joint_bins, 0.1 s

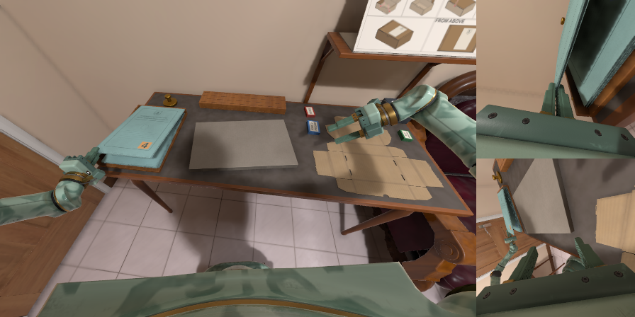R joints 56 61 -45 71 -92 97 -25, 524 -364 169, 11 74 -67, -6 -67 -74, 70. L joints 74 69 -122 81 -52 -60 -88, 556 522 90, 99 5 -12, -12 1 -99, 4. Torso joints 306. Base. Head -3 54. Camera 151 -4 571, 58 -3 -81, -5 -100 0

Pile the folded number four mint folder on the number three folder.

128 128 128 128 128 128 128 162 127 127 128 125 127 128 131 0 128 128 128 128 128 128
